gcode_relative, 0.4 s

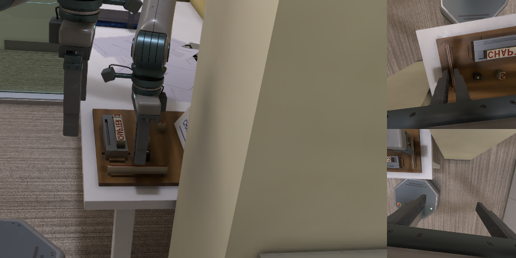R 333 -403 273, 0 0 -100, 0 -100 0, 128. L 465 -194 64, 0 0 -100, -10 99 0, 14. Camera 404 -1240 686, 15 88 -45, 99 -10 13

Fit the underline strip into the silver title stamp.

T2 G91 G1 X-0.3 Y-0.2 Z-18.7 A0.0 B0.1 C0.4 S13.8
